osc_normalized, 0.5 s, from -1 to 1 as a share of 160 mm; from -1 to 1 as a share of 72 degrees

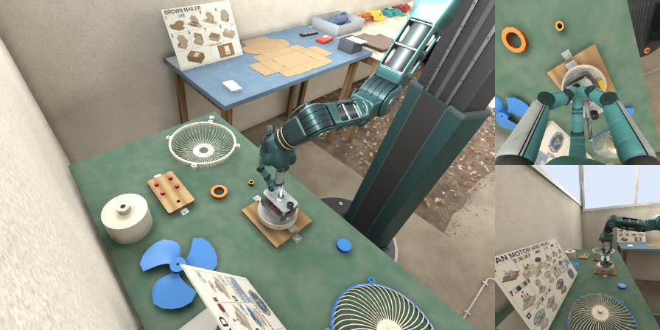R 519 125 905, 0 0 -100, -81 59 0, 0, tips 0 -6 153, 6 3 152, -6 4 153. Base. Camera 748 612 1479, -21 -69 -69, -97 25 5

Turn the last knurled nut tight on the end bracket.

[0.009, 0.001, 0.021, -0.005, -0.005, -0.823, 1.00, 0.000, -0.061, 0.036, 0.073, 0.037, 0.061, -0.074, 0.043, 0.061, 0.000, 0.000, 0.000]
